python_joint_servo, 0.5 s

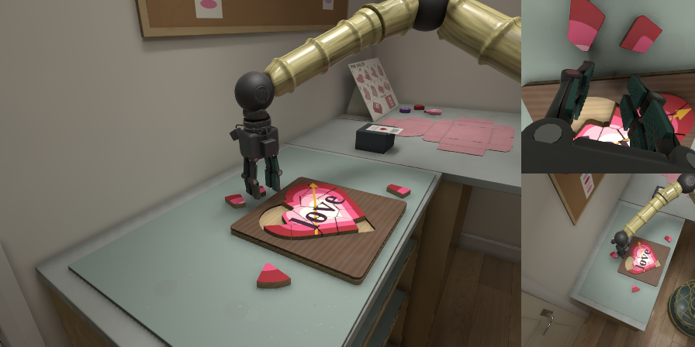R joints 123 24 52 94 120 71 81, 777 -70 70, -2 -5 -100, -45 -89 5, 46. Torso joints 521. Camera 409 546 417, 47 -78 -40, -86 -50 -4
arm.servo_j([2.144, 0.419, 0.914, 1.645, 2.090, 1.236, 1.412])
arm.gripper.move(0.046)
torso.move(0.521)

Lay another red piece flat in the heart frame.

arm.servo_j([2.131, 0.459, 0.862, 1.562, 2.110, 1.199, 1.569])
